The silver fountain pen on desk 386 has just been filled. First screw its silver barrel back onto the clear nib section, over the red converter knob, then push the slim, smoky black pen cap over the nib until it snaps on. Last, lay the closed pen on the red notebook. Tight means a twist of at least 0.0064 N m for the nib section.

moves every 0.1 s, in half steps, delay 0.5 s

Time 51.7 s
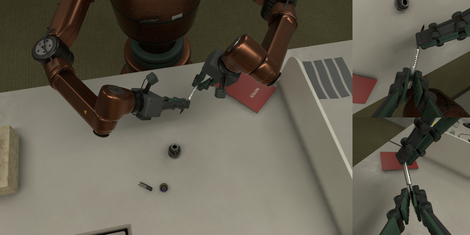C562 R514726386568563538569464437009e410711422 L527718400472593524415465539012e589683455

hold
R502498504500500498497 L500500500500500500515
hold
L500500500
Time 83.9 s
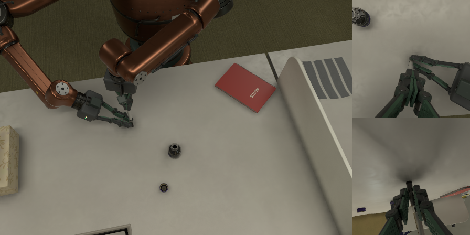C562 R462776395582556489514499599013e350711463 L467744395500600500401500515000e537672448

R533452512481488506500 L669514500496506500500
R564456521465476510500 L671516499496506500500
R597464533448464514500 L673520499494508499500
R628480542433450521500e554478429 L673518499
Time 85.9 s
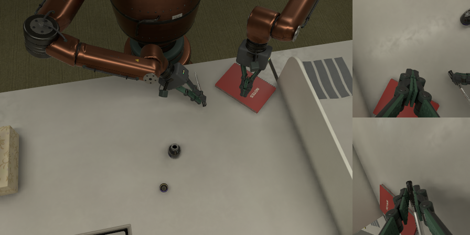C562 R541768420565574485424563484012e417688421 L574732411498595468414515548000e627663503

R651508553441422528500e674496561 L601436588472530483500
R626516544451432525500e641516556 L583448569477524485500
R595526535464448518500e606524546 L559462551483518488500
R560534523477466510500 L535478530
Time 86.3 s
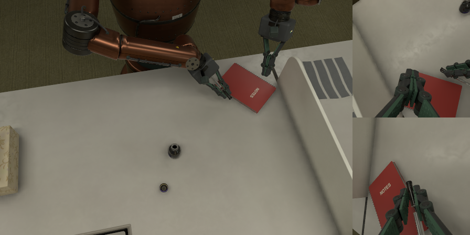C562 R566769428559579483434536434012e448683423 L592721425497587451426531560000e636668534

R531538511 L516488516
R512530503 L506494505498502498500
R502520500
R500510500
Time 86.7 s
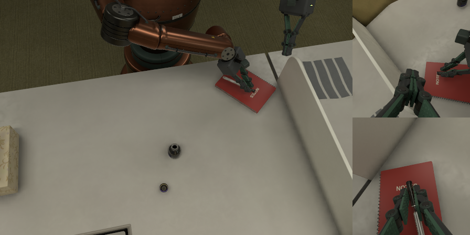C562 R586771435553583482461505408012e472684431 L606713437496580440437545564000e636674558

hold
L500500500
hold
hold
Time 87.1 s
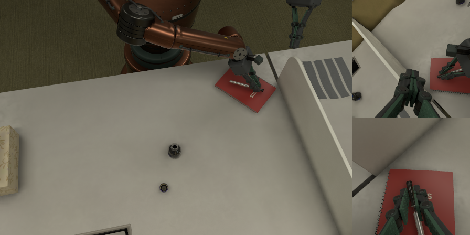C562 R590775436554582482468500405012e476687433 L608711439496579439440547564000e635676561

R500506500500500502515 L500500500500500500527
hold
hold
hold
hold
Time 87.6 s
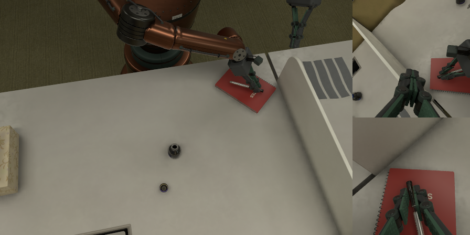C562 R590775436554582482468500405012e476687433 L608711439496579439440547564000e635675561

hold
R498498500
R498488500
R494468501502504500500
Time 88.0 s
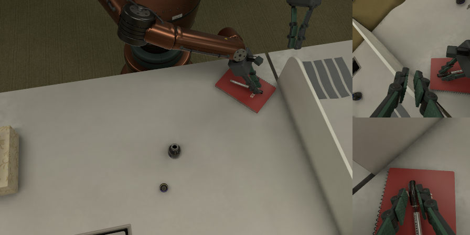C562 R590776436553583482469499405027e477687433 L608711439496579439440547564027e635676561

R485442504506508505500
R467420510509514509500
R445408520514518516500
R430404531
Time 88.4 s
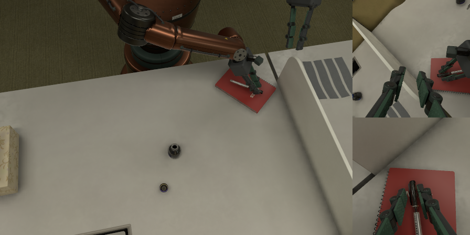C562 R590776436553583482468499405027e477687433 L609711439496579439440547564027e635676561

R423404538506504505500
R432414537496494496500
R446432532489486489500e436436493
R465454522489484489500e454454497
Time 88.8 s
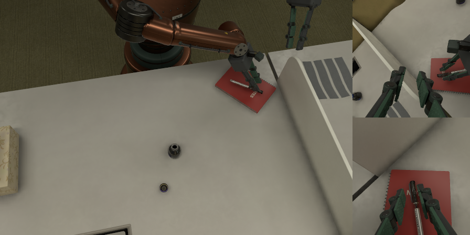C562 R586764438548586482462502407028e474681433 L609711439496579439440547564027e635676561

R482474514491488491500
hold
hold
hold
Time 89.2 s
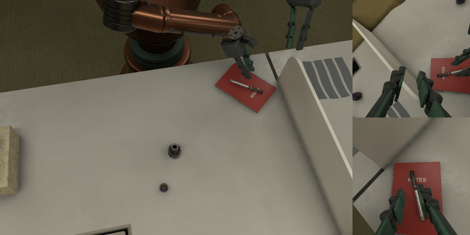C562 R577753443549585482463502407028e465670432 L608711439496579439440547564027e635676561

hold
hold
hold
hold
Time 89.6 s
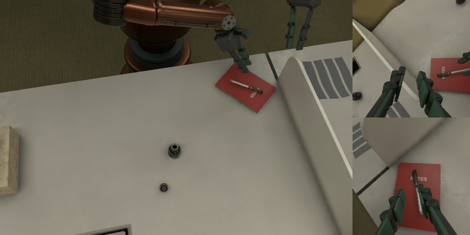C562 R575750444553583481468500405028e462666432 L609711439496579439440547564027e635675561

R498500498
L496498500
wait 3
L500500502
hold
hold
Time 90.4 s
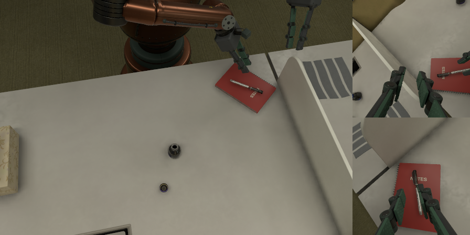C562 R575750444553583482468500405028e461666432 L608711438496579439440547564027e635675561

hold
hold
hold
hold
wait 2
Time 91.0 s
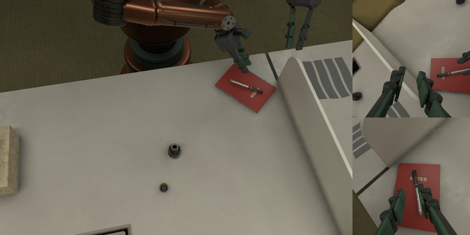C562 R575750444553583482468499405028e461666432 L608711439496579439440547564027e635675561

hold
hold
hold
hold
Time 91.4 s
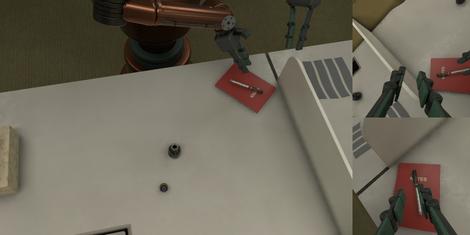C562 R575750444553583481468499405028e461666432 L608711439496579439440547564027e635675561

hold
hold
hold
hold
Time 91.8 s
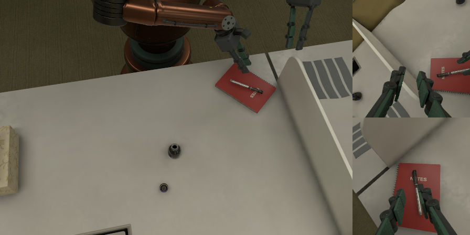C562 R575750444553583481468499405028e461666432 L608711439496579439440547564027e635675561

done
